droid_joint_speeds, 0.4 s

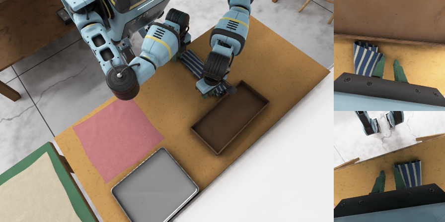R joints 116 16 -87 126 86 -95 114, 330 -16 31, 1 -1 -100, 8 100 -1, 24. L joints 130 -1 -105 67 104 -80 -120, 558 -42 30, -1 1 -100, -8 -100 -1, 24. Torso joints 336. Base. Camera 783 -406 796, -33 22 -92, 63 77 -4

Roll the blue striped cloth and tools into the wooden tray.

[0.08, 0.02, 0.21, 0.03, 0.21, -0.13, 0.02, 0.51, 0.11, -0.04, 0.08, -0.10, 0.09, -0.14, -0.06, 0.52, 0.004, 0.000, 0.000, 0.000]
